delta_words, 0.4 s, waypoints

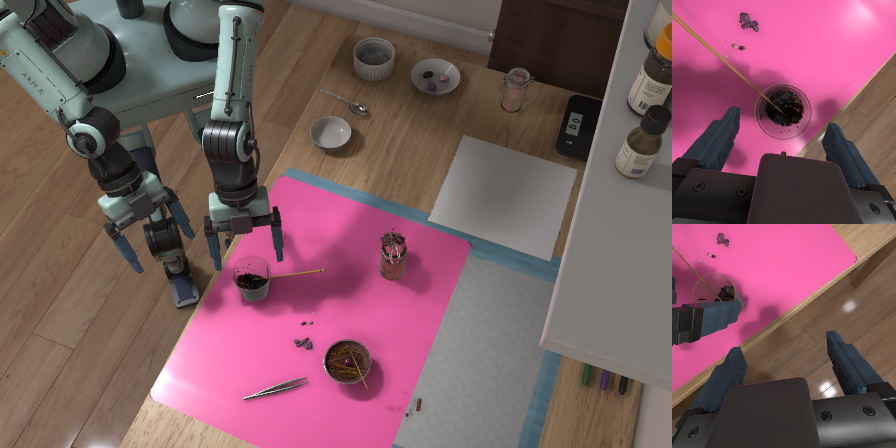R -296 1056 643, 35 84 -41, -76 0 -65, 91. L -154 1085 643, 6 93 -37, -99 0 -16, 94. Camera 1177, 0 84 55, 100 0 0

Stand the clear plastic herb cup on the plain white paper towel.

R right 0 tipaway 0 L right 5 down 58 near 20 tipaway 0 close 3
